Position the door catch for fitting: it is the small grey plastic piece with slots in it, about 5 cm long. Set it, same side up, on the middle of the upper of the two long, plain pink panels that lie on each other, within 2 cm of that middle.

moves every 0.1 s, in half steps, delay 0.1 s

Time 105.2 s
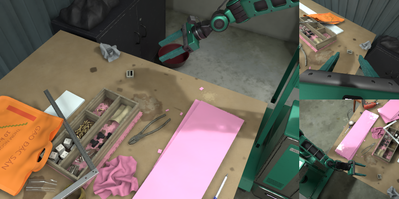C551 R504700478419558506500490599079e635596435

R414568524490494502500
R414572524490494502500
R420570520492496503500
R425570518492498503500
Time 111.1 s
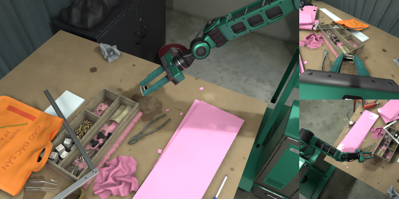C551 R488711431420556478473500596043e619604434

R545498393498484499500
R545502393498484499500
R545504393500484500500
R547506394500484500500
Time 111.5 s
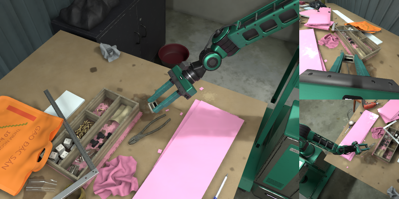C551 R497711408424556468462500592043e624600428

R547508394500484500500
R546514396498484499500
R545516393499486497500
R546522396499486497500
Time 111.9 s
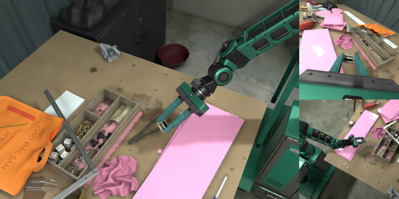C551 R506713385427556460452500588043e626597421

R544526399500488500500
R541534407500490500500
R536538417500492500500
R528542434
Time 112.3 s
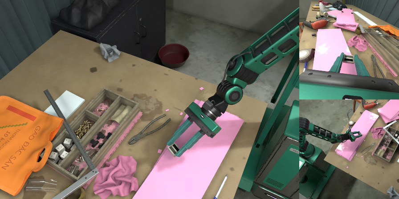C551 R515719364431557454444500583043e625597415

R524542449
R517542464
R512538479
R507530490
